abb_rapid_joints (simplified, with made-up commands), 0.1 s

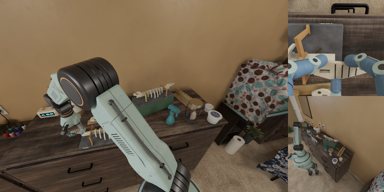R joints 5 28 92 0 55 -13, 528 -46 1039, 0 -1 -100, 99 15 0, 35, tips 0 -23 145, 19 12 146, -26 15 146. Torso joints 312. Base. Head -64 36. Camera 7 132 1580, 36 -73 -59, -90 -44 0
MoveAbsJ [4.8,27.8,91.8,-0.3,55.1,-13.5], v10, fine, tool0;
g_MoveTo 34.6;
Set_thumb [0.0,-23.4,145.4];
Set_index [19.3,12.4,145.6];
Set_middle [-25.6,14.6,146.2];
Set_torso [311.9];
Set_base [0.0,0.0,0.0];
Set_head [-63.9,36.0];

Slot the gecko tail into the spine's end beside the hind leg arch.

MoveAbsJ [4.6,28.1,92.6,-0.6,54.0,-13.5], v40, fine, tool0;
g_MoveTo 19.4;
Set_thumb [-1.0,-19.4,143.8];
Set_index [12.6,13.1,143.5];
Set_middle [-12.9,7.2,141.5];
Set_base [-0.1,-0.1,0.0];
